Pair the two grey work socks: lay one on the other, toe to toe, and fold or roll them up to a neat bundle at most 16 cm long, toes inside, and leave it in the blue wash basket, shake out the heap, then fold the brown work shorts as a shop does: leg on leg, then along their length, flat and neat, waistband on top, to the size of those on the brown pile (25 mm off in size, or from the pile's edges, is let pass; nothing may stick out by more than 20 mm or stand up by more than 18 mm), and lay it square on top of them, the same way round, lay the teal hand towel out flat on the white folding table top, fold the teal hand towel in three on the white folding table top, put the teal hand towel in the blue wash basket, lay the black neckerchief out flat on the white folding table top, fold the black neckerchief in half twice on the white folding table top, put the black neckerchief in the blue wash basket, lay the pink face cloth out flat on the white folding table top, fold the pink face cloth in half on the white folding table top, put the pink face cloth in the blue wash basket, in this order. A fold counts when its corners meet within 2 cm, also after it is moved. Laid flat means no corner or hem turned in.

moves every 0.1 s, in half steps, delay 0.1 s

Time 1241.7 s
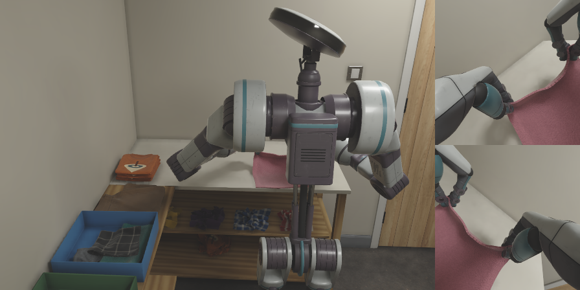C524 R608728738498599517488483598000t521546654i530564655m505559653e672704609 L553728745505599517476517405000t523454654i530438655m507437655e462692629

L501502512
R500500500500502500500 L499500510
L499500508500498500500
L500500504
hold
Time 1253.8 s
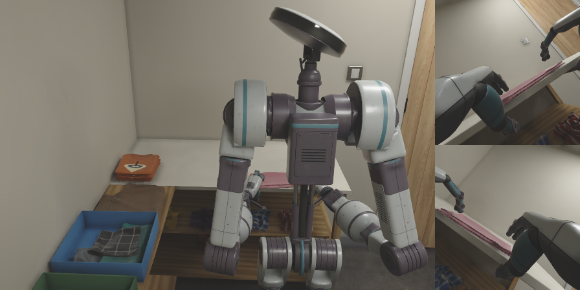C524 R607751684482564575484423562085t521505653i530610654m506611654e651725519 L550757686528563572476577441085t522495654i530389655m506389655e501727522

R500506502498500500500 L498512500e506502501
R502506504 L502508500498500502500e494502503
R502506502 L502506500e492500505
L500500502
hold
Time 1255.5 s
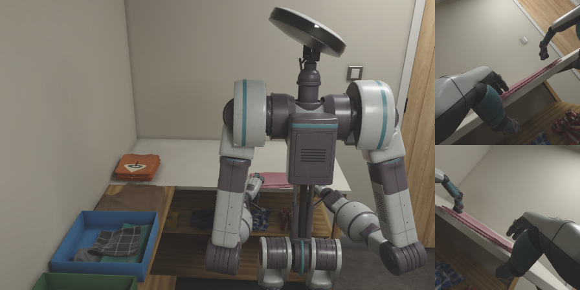C524 R607753685482564574484423562085t521505653i530610654m506611654e651725520 L550759686528564571476577440085t522495654i530389655m506389655e501727523

hold
L500504500
L500504500
L500506500
hold
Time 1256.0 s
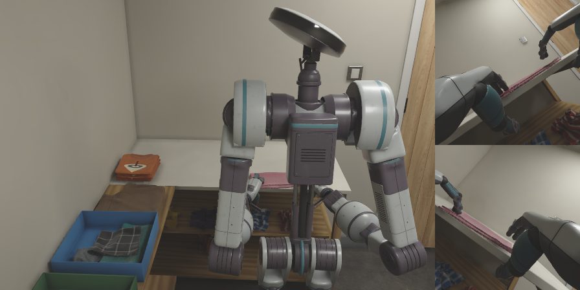C524 R607753685482564574484423562085t521505653i530610654m506611654e651725520 L550760686528564571476577441086t522495654i530389655m506389655e503727523

L500504500m500500499
hold
L500502500i500501500
Lm500502500
L500502500
hold
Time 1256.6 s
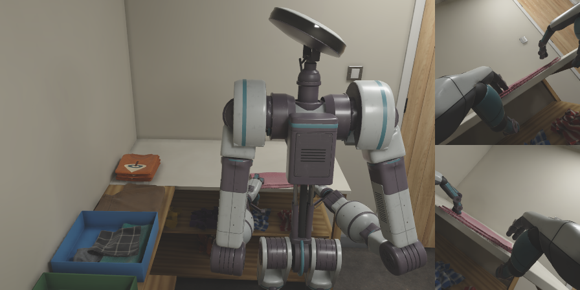C524 R607753685482564574484423562085t521505653i530610654m506611654e651725520 L550760686528564571476577441087t522495653i530389654m506388654e504727523

L500504500
hold
Li500502501m500503501
L500504502
L500504504
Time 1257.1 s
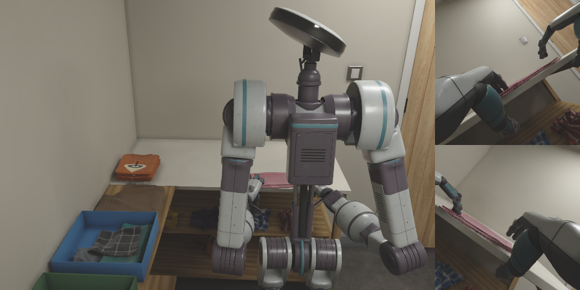C524 R607753685482564574484423562085t521505653i530610654m506611654e651725520 L550760686528564572476577441087t522495653i530388655m506389655e505727522

L501504508i500503500m500503500
L501504510
L501506512
L501506512
L501504512m500502500
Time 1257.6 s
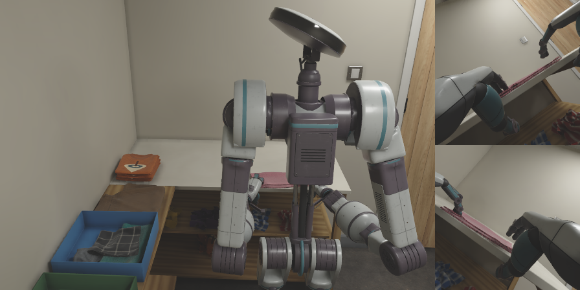C524 R607753685482564574484423562085t521505653i530610654m506611654e651725520 L550760688528563572476577441086t522495653i530389655m506389655e505728524

L501504512
L501506512
L501506514
L501504512
L501504510
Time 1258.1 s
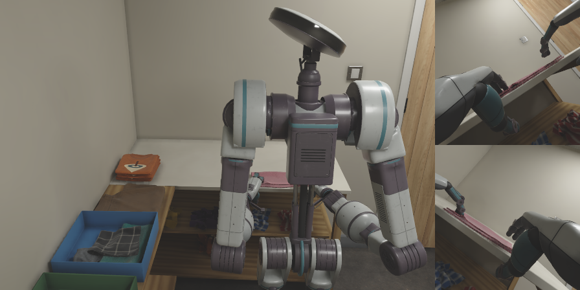C524 R607753685482564574484423562085t521505653i530610654m506611654e651725520 L551760691528563572476577441085t522495653i530390655m506390654e504728527

L499506508
hold
Li499501500m500501500
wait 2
L500500502
hold
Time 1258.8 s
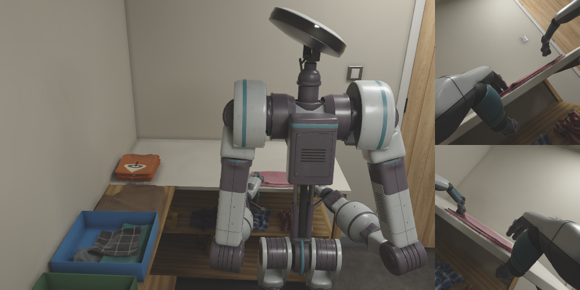C524 R607753685482564574484423562085t521505653i530610654m506611654e651725520 L550760691528564572476577441086t522495653i529389655m506389654e503729528

L502496500
L502492500i500502500
L500488500
L500484498i501501500
L500484498i501499500m500499500e451494510
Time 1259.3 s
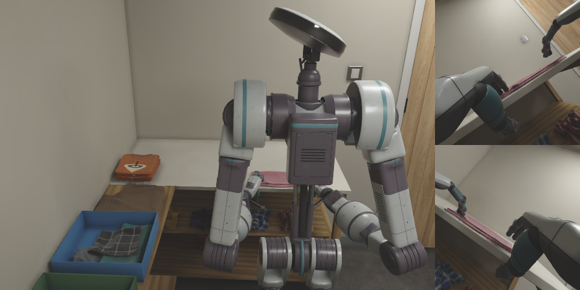C524 R607753685482564574484423562085t521505653i530610654m506611654e651725520 L551758691528564571476577440084t522495653i529391655m506390655e494728530

L500486498e457494512
L500490500e471496509
L502490502i500499500e483496507
Le492498503
L500498500e500500500
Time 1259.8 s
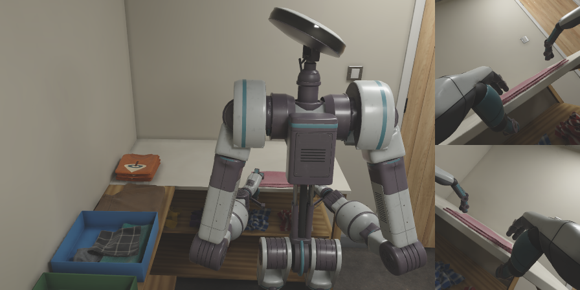C524 R607753685482564575484423562085t521505653i530610654m506611654e651725520 L551755691528564571476577440085t522495653i530390655m506389654e487727532

Le500500498
Le502500498
Le500500500
Le500500500
Le500500500
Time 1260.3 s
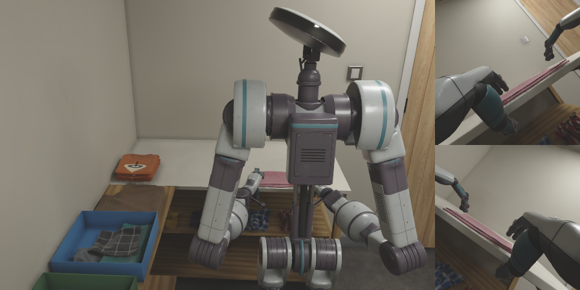C524 R607753685482564574484423562085t521505653i530610654m506611654e651725520 L550756691528564571476576440086t522495653i530390655m506389654e487727531

Le502500500
Le500500500
Le500500500
Le500500500
Le500500500
Le500500500
Le500500500
hold
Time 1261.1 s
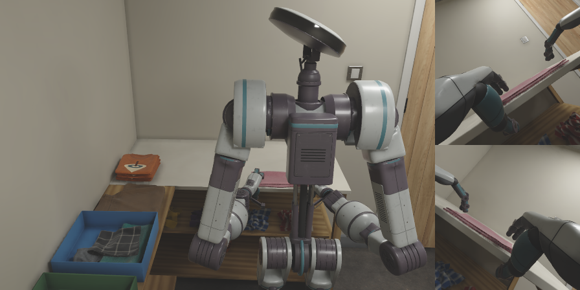C524 R607753685482564574484423562085t521505653i530610654m506611654e651725520 L550756691528564571476576440086t522495653i530390655m506389654e487727532

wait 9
R500502502 L500502500
R500504504
R499506506 L500504500
R499508506 L500504500
R497510508 L500508498500498498500
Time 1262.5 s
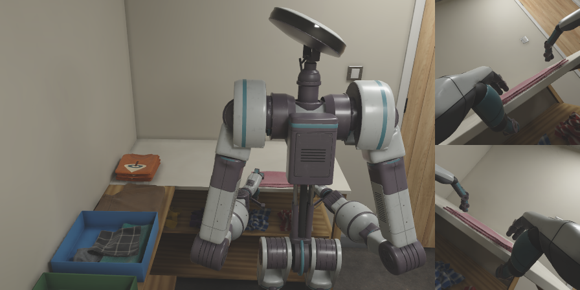C524 R607754686482564574484423562085t521505653i530610654m506611654e650725521 L551756691528564571476576440086t522495653i530390655m506389654e490727531

R497510508498502500500 L500508498
R499512510 L502508498500498500500
R499512510500502500500 L502506500
R497512510500502500500 L500508500500498500500
R497512510500502500500 L500508500
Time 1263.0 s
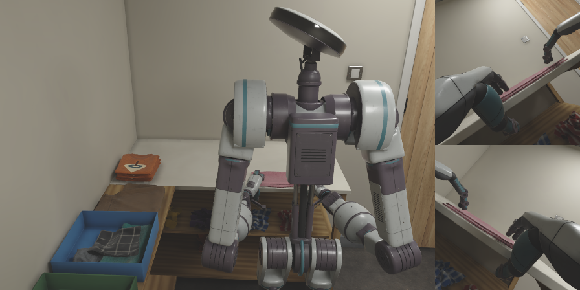C524 R607757688483565574485424563085t521505653i530610654m506611654e647727523 L551758691527564572477577440086t522495653i530390655m506389654e499728528

R499510508500502500500 L500508498500498500500
R499510508 L502506498
R499506506 L500504500500498500500
R500504504500502500500 L500502502
L500502500
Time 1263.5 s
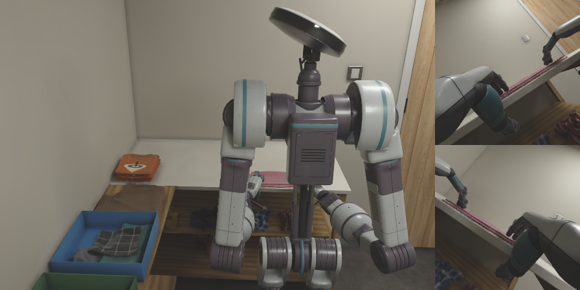C524 R607759690483564575486424563085t521505653i530610654m506611654e644728524 L551759691527564572478577440086t522495653i530390655m506389654e504728527

R500502500
hold
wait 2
R500502500 L500502500
R500504500 L500504500
R500504500 L500506500
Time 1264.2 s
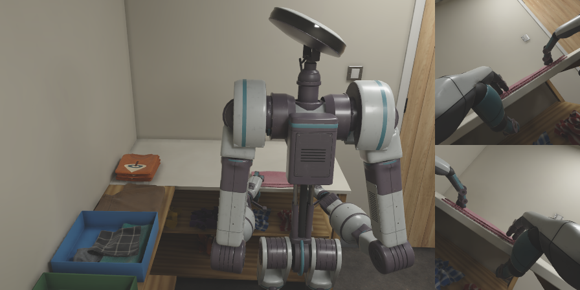C524 R607759690484565575486424563085t521505653i530610654m506611654e643728524 L551759691527564572478577440086t522495653i530389655m506389654e505728527

R500504500
R500504500 L500504500
R500506500 L500506500
L500506500
R500504500 L500506500498500500500
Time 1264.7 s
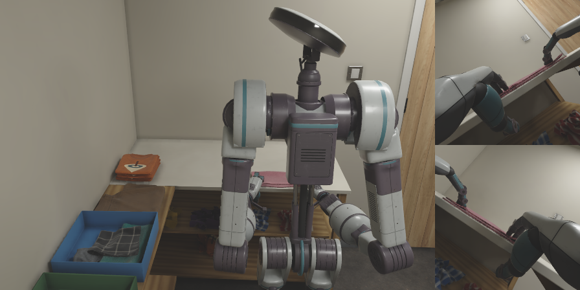C524 R607760690484564575486423563086t521505653i530611654m506611654e643728524 L551760691527564572478577440086t522495653i530389655m506389654e508728526

Lm500501500
Li500502500
R500502502 Lm500502500
hold
Ri500498501m501498501 Li500503500m500503500
hold
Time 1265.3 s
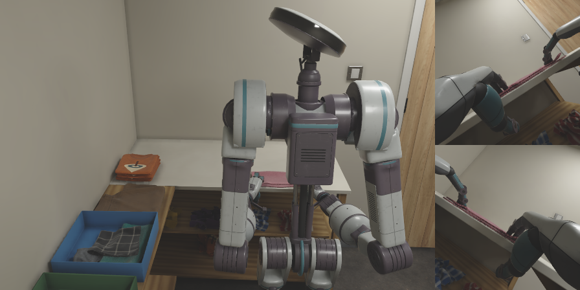C524 R607761690484564575487423563086t521505653i530611655m506612655e642728524 L551760691527564572478577440087t522495653i530388654m506388654e507728526

R500502502m501498500
R500504502m500498500
Li500503501
R498504500m500497500 L500506500m500504501
R498504496 L500506498
R499502492i500498500 L499504494i500504500m500504500
R499504490 L499504492
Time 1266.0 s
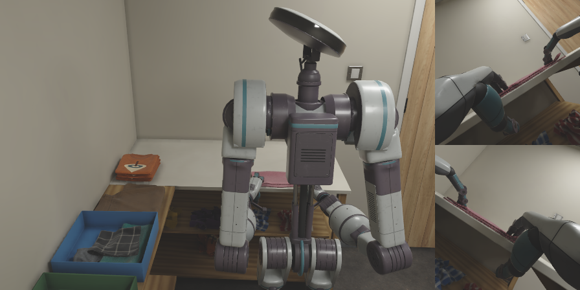C524 R606761690484564575487423563087t521505653i530612655m506612655e642728523 L551761690527564572478577440087t522495653i530388655m506388655e507728526

R499504488i500497499m500496499 L499504490
R499502484 L499504488
R500504482i500496500 L499504486m500505500
R500504482 L499504486
R497504484 L499504486
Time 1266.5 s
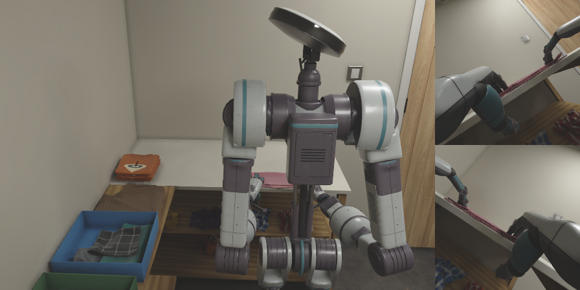C524 R606761686484564575487423563086t521505653i530611654m506611654e641727520 L551760688527564572478577440086t522495653i530389655m506389655e508728523

R497504484 L499504486m501505499
R497504484 L499504488
R499504484 L499504488i499504500
R499504484 L499504486
R499504484 L499504486
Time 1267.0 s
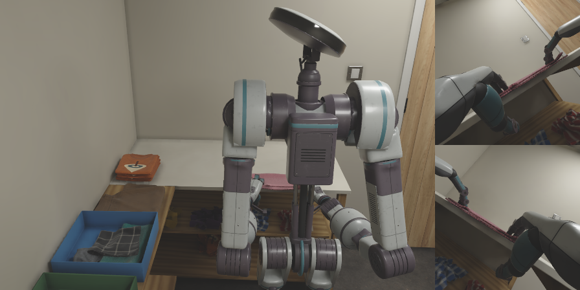C524 R606761682484564575487423563086t521505653i530611654m506611654e640726516 L551760684527564572478577440085t522495653i529390655m506390654e509727519

R498504482 L499504486
R498504482 L499504486
R499504484m500496501 L499504488i501503500m500503500
R499504488i499496501 L499504490
R499504490 L499504492m499503500
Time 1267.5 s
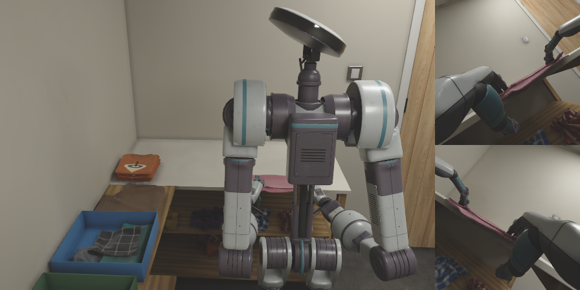C524 R606761678484564575487423563086t521505653i530611654m506611655e639725512 L550760681527564572478577440085t522495653i529390654m506390654e510726516

R499504492
Ri500496500
hold
Ri501496500 Lm500503501
Rm500496499 Li500502501
R500504500
R500494502 L502496504m500502500
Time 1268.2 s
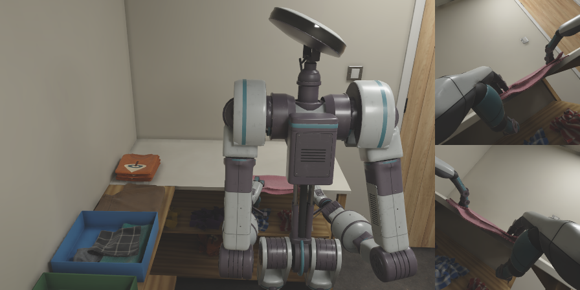C524 R605760677484564575487423562085t521505653i530610655m506610654e639725511 L550760680527564572478577440085t522495653i530390655m505390655e511725516

R497486506 L505486508498498502500e434500514
R499482514 L505482516
R500482522498500500500i500501500m500501500 L502484522i500499500m500499500
R502484528i500503500m500503501 L502486528m500498500
R501490530 L503490528i500498500
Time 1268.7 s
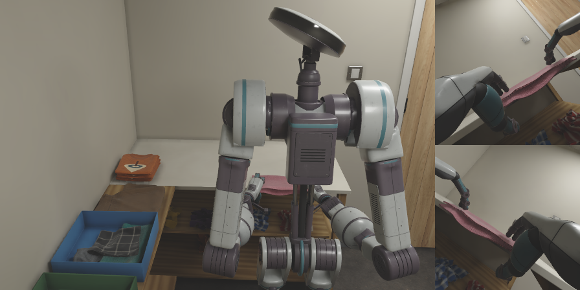C524 R605756681484565574487424563083t521505653i530609655m506609654e643725515 L551756685525565572478576439084t522495653i530391655m505391655e495726522

R502496518m500502500 L502496518
hold
R500500498
L500498498
Li500499499
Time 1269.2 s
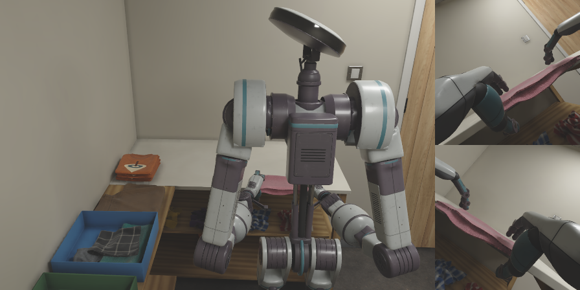C524 R606756683484565574487424563085t521505653i530610655m506611654e644726517 L551756687526565572478576439085t522495653i530390655m505390655e491726526

hold
hold
R500502500 L500502500
hold
R500502500 L500502500
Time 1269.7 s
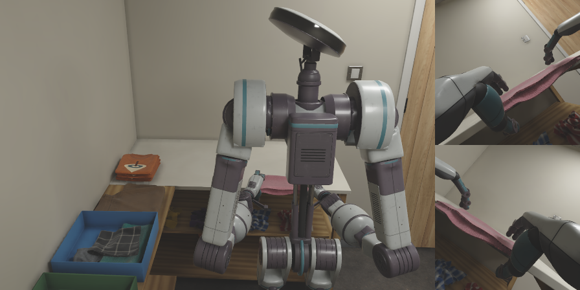C524 R605756683484565574487424563085t521505653i530610655m506611654e644726518 L551756687526565572478576439086t522495653i530389654m505390655e491726526

hold
hold
hold
R500502502t500502500i500498500m500496500 L500500504t500497500i500504500m500504500
R501500506502500500500t500504500i500497500m500495500 L501500508t500496500i500506500m500505500
R501496508i500497500m500495500 L501498510t500496500i500506500m500505500
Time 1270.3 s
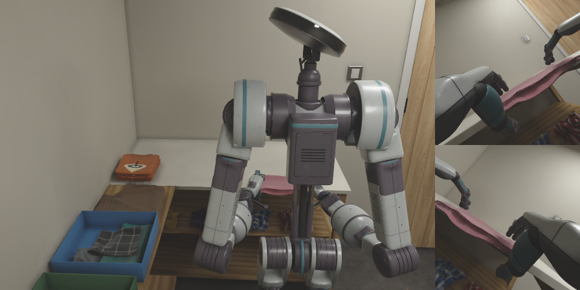C524 R606756684484564575487424563081t521507653i530608655m506607654e644726518 L551756688526565572478576439080t522493653i530392654m505393655e491726527

R499494508t500504500i500496500m500495500 L501494506t500496500i500506500m500505500
R498492504t500504500m500495500 L504490504t499496500i500506500m500505500
R498490502i500496500m500495500 L504490500t499496500i500505501m500505500
R498490500t500504500i500496500m500495500 L502490498t500496500i500505501m500505500
R498488498t500504500i500496500m500495500 L502488496500502498500t500496500i500505500m500505500
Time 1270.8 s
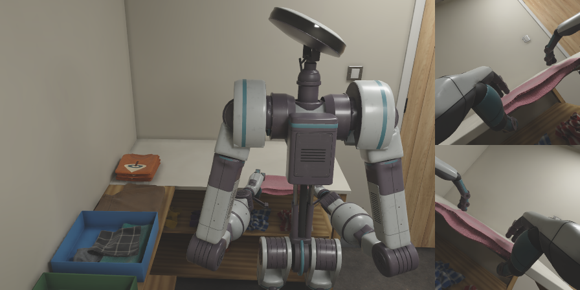C524 R605754685484564575487423563069t521512653i530603655m506600655e645726519 L552754689525565572478576439066t521487653i530401655m506401655e485726530

R498488496t500504500i500496500m500495500 L502488498t500496500i500505500m500506500
R500490496t500504500i500495500m500495500 L500490498t500496500i500506500m500506500
R500492496t500504500i500495500m500495500 L500492498t500496500i500506500m500506500
R500492496t500504500i500495500m500495500 L500490496t500496500i500506500m500506500
R500492496t500504500i500494500m500495500 L500490496t500495500i500507500m500506500
